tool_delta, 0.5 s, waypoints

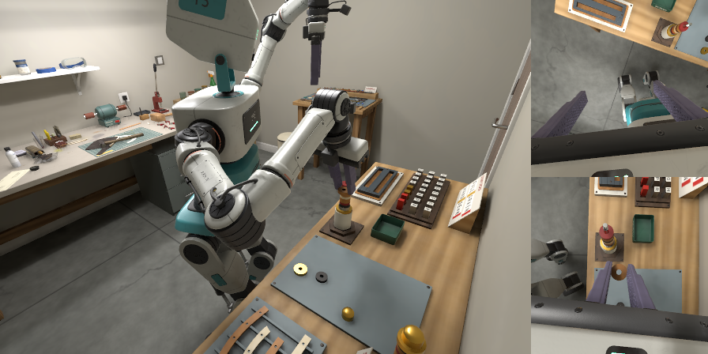R 194 389 620, 26 93 26, 70 0 -71, 29. L 165 164 980, 0 100 0, -22 0 -98, 128. Base. Camera 604, -3 49 87, 100 5 0

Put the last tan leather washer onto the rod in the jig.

R582464506502500495472 L500500500500500500500 B500500500
